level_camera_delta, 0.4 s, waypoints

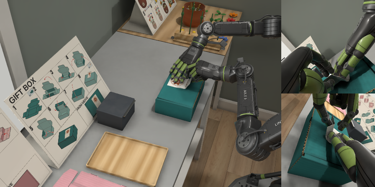R 225 905 1168, -10 98 -14, -58 -18 -79, 30, tips 54 104 75, 27 143 97, 5 154 100, -18 145 97, -40 123 85. L 216 839 1080, -57 79 22, 73 61 -31, 10, tips 13 -36 123, 22 -61 125, 7 -61 125, -10 -42 59, -22 -41 54. Base. Camera 948, 1 65 76, 100 -1 0

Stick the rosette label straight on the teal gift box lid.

R504512501506499495485t503499500i500492508m498492509r500497504l500500500 L495504503489500472517t503512502i502494500m499494500r500502506l500500504 B500500500
